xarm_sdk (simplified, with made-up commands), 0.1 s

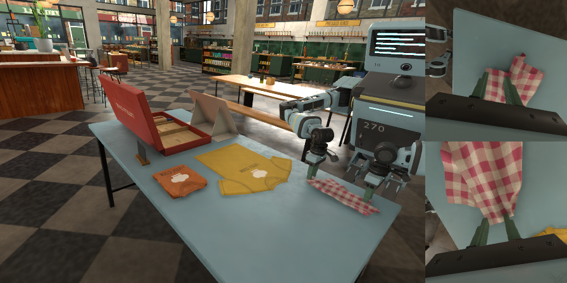R 502 -141 21, 1 0 -100, 100 0 1, 33. L 472 89 23, 1 0 -100, 100 1 1, 33. Base. Camera 1462 234 588, -59 -69 -41, -77 64 4
right.set_servo_cartesian([502.1, -141.4, 21.4, 179.6, -0.1, 90.2])
right.set_gripper_position(254)
left.set_servo_cartesian([472.5, 89.3, 22.6, 179.6, -0.2, 90.6])
left.set_gripper_position(257)
base.move(0.0, 0.0, 0.0)

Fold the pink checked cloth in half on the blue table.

right.set_servo_cartesian([502.1, -141.4, 17.4, 179.6, -0.1, 90.3])
left.set_servo_cartesian([472.5, 89.3, 19.6, 179.6, -0.2, 90.6])
